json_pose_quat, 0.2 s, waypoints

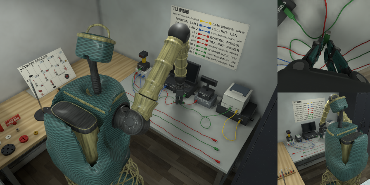R 671 -204 79, 3 -4 -100, -86 -51 0, 15. Base. Camera -584 -715 1314, 62 44 -65, 56 -83 -3
{"arm": {"position": [0.671, -0.204, 0.079], "rotation": [0.010, 0.869, -0.494, 0.021], "gripper": 0.015}, "base": [0.000, 0.000, 0.000]}

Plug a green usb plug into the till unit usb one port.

{"arm": {"position": [0.681, -0.185, 0.080], "rotation": [0.008, 0.906, -0.423, 0.021], "gripper": 0.008}}
